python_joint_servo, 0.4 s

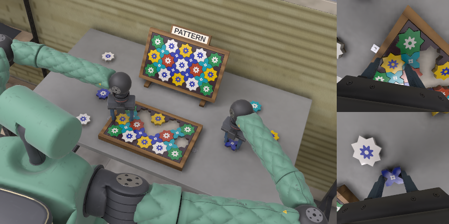R joints 58 82 -66 118 -98 86 -126, 609 -518 18, 0 0 -100, -32 -95 0, 46. L joints 87 28 -95 120 -96 85 -72, 584 -40 39, 0 0 -100, 26 -97 0, 68. Torso joints 572. Base. Camera -447 -474 1384, 63 14 -76, 27 -96 4
right.servo_j([1.013, 1.423, -1.143, 2.053, -1.704, 1.494, -2.195])
right.gripper.move(0.046)
left.servo_j([1.525, 0.486, -1.665, 2.102, -1.670, 1.490, -1.256])
left.gripper.move(0.068)
torso.move(0.572)
base.move(0.000, 0.000, 0.000)

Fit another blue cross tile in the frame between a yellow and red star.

right.servo_j([1.017, 1.420, -1.139, 2.053, -1.701, 1.502, -2.193])
right.gripper.move(0.036)
left.servo_j([1.526, 0.486, -1.663, 2.102, -1.667, 1.491, -1.256])
left.gripper.move(0.074)
